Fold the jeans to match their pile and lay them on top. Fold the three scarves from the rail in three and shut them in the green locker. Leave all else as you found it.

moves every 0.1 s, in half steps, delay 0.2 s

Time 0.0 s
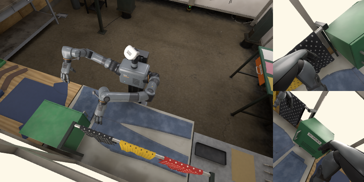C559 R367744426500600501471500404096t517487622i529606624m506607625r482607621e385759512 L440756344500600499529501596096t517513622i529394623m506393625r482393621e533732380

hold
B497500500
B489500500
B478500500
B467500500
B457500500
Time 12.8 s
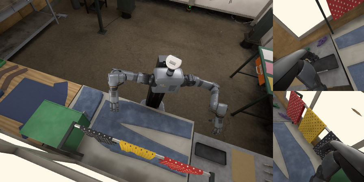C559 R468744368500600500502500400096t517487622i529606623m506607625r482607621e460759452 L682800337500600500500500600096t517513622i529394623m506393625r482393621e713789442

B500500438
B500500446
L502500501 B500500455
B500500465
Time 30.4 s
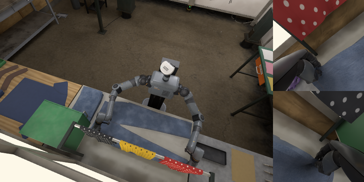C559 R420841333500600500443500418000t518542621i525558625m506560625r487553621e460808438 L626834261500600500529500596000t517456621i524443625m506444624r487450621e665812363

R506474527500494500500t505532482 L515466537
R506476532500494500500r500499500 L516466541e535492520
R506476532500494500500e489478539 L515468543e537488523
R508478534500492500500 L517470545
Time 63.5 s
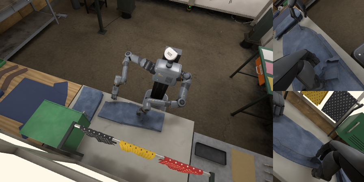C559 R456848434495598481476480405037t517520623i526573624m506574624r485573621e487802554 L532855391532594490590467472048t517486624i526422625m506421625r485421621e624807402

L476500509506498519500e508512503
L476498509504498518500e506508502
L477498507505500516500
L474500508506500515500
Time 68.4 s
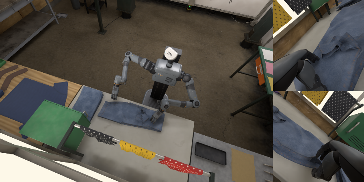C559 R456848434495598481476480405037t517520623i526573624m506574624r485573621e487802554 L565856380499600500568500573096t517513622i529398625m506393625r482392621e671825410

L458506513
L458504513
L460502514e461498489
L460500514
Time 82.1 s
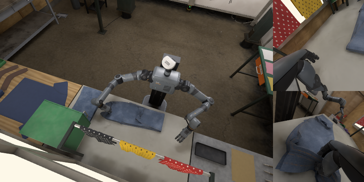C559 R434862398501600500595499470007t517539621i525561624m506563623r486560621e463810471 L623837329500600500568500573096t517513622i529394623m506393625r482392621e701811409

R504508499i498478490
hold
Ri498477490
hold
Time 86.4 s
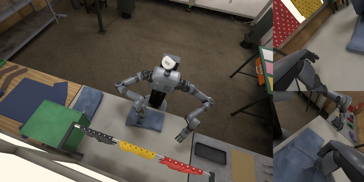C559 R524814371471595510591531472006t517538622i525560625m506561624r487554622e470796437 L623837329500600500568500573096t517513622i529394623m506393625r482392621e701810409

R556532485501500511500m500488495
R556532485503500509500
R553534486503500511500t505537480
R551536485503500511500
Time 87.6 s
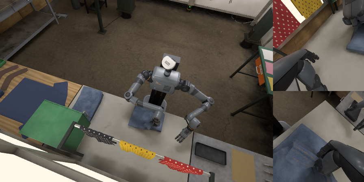C559 R555839361449584516581554475006t517537623i525559625m506560624r487554621e494802412 L623837329500600500568500573096t517513622i529394623m506393625r482392621e701810409

hold
hold
hold
hold
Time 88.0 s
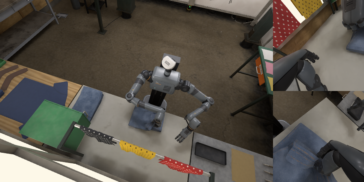C559 R558843360446583517579556476006t517537623i525559625m506560624r487553621e497802411 L623837329500600500568500573096t517513622i529394623m506393625r482392621e701810409

hold
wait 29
R505502497
R509508497
R514512496
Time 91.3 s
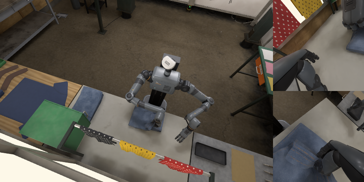C559 R558843360447583517579556475006t517537623i525559625m506560624r487553621e496802411 L623837329500600500568500573096t517513622i529394623m506393625r482392621e701810409

R516516495
R516520495
R514520496499500497500
R511518497497498495500
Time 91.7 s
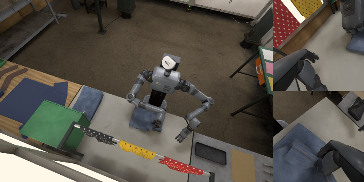C559 R561846359447583517579556476006t517537623i525559625m506560624r487553621e499803410 L623837329500600500568500573096t517513622i529394623m506393625r482392621e701810409

R509516499497498495500
R506512500499500496500
R504508499499500496500
hold
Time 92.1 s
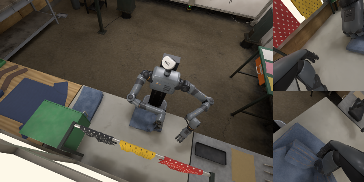C559 R563850358449585515581553475006t517537623i525559625m506560624r487553621e500806410 L623837329500600500568500573096t517513622i529394623m506393625r482392621e701810409

hold
hold
hold
hold
R502500501
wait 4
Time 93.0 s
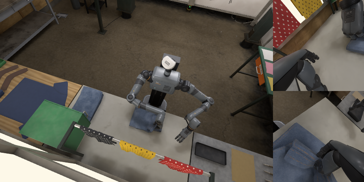C559 R564851358450585515582552475006t517537623i525559625m506560624r487553621e499807410 L623837329500600500568500573096t517513622i529394623m506393625r482392621e701810409

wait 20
R497498501498500493500t504532484i498479491m500492496r500503501
R495496503496500486500t501506498i500501500m500510501r498519503
R493496502495500484500t500472502i503528501m500524501r497532502e473504517
R493496502495500484500t500460501i503531501m500529501r497533500
R493496502495500484500t500455499i503534498m500524500
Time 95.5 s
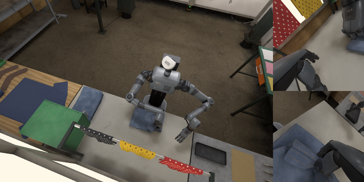C559 R564851358455588514584547474007t517537623i525560625m506562625r486558623e497808412 L623837329500600500568500573096t517513622i529394623m506393625r482392621e701810409

R492498504495500484500t500477498i502519497m500517499r499512498
R493500502495502484500t500493499i501507498r499508498
R493500502497502484500m500504499
R493500502495500484500t500502500
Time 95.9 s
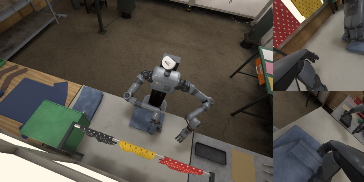C559 R562850359468594509590534472085t517495623i528598625m506594625r483592622e491810416 L623837329500600500568500573096t517513622i529394623m506393625r482392621e701810409

R491500501495500484500
R491500503495500484500
R492500504495500484500
R493502502495500484500
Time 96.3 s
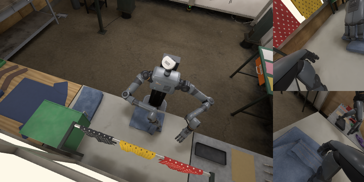C559 R561850359480598506593521471083t517497623i528597624m506596625r483596621e487813422 L623837329500600500568500573096t517513622i529394623m506393625r482392621e701810409

R493502502495500484500
R493500502495500484500
R492502504497500484500
R491502503497500484500
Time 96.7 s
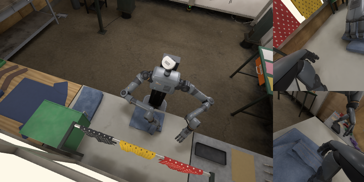C559 R560851359492600502595508470083t517497623i528597624m506596625r483596621e483817427 L623837329500600500568500573096t517513622i529394623m506393625r482392621e701810409

R491502501495500484500
R493502502496500482500
R492502504496500482500
R493502502495500484500
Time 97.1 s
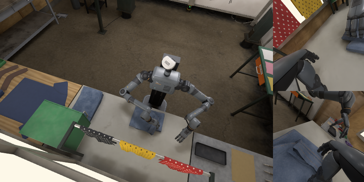C559 R559851360505600498595495470083t517497623i528597624m506596625r483596621e480820433 L623837329500600500568500573096t517513622i529394623m506393625r482392621e701810409

R493502502495500484500
R493504502495500484500
R493504502494500485500
R495502503
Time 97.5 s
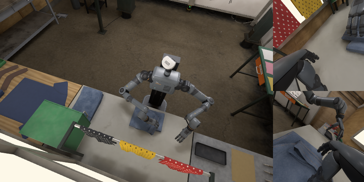C559 R558852360518598494594481471083t517497623i528597624m506596625r483596621e478824439 L623837329500600500568500573096t517513622i529394623m506393625r482392621e701810409

hold
hold
hold
R503506497501500498500
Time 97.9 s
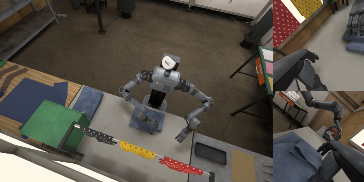C559 R557852360523597492593476471083t517497623i528597624m506596625r483596621e477826443 L623837329500600500568500573096t517513622i529394623m506393625r482392621e701810409

R508512496
R512514496
R517512493
R521506492
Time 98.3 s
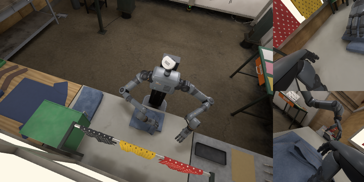C559 R558854360524597493593475471083t517497623i528597624m506596625r483596621e478827442 L623837329500600500568500573096t517513622i529394623m506393625r482392621e701810409

R523502493
R526500492
R528500490
R528500492
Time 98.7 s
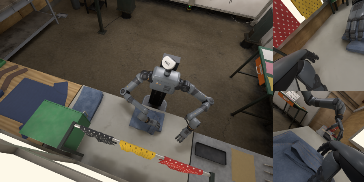C559 R562855358524597493593475471084t517497623i528597624m506596625r483596621e480828439 L623837329500600500568500573096t517513622i529394623m506393625r482392621e701810409

R528500492t499500501
R526498492
R526498492
R527496494t500502500
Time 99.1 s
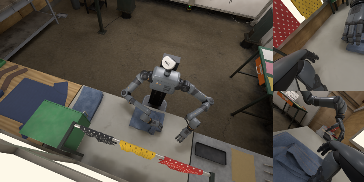C559 R569855356524597493593475471085t517496624i528597624m506596625r483596621e484828436 L623837329500600500568500573096t517513622i529394623m506393625r482392621e701810409

R527492494t500503500
R526490492
R524492491t500502500
R525494494
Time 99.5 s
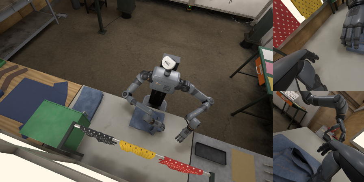C559 R575854354524597493593475471084t516497624i528597624m506596625r483596621e487828432 L623837329500600500568500573096t517513622i529394623m506393625r482392621e701810409

R525494494
R526496492
R528498492t500499500
R528498492
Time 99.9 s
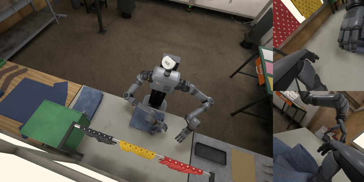C559 R581852353524597493593475471082t516498624i528597624m506596625r483596621e490828428 L623837329500600500568500573096t517513622i529394623m506393625r482392621e701810409

R526498492
R526498492
R528498492
R530500491
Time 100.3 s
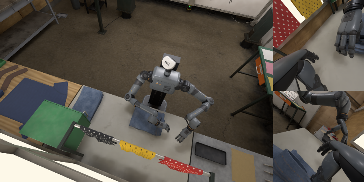C559 R586852351524597493593475471083t516497624i528597624m506596625r483596621e494828424 L623837329500600500568500573096t517513622i529394623m506393625r482392621e701810409

R532502492
R530502493
R523500495
R512498496
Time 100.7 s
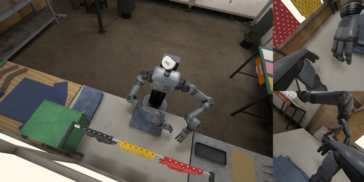C559 R593852349524597493592475471083t516497624i528597624m506596625r483596621e499828421 L623837329500600500568500573096t517513622i529394623m506393625r482392621e701810409

R503496499
R500488500
R500480500
R497472501
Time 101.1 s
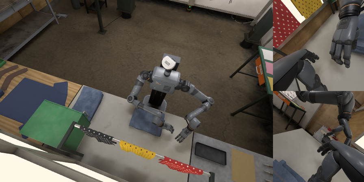C559 R596852348524597493592475471083t516497624i528597624m506596625r483596621e501827419 L623837329500600500568500573096t517513622i529394623m506393625r482392621e701810409

R497468501e492480491
R498468499e495480490
R499470502
R499474502
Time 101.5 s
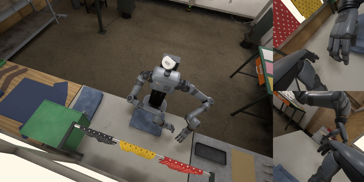C559 R595845348524597492592475471083t516497624i528597624m506596625r483596621e500825418 L623837329500600500568500573096t517513622i529394623m506393625r482392621e701810409

R498484499
R498492499
hold
hold
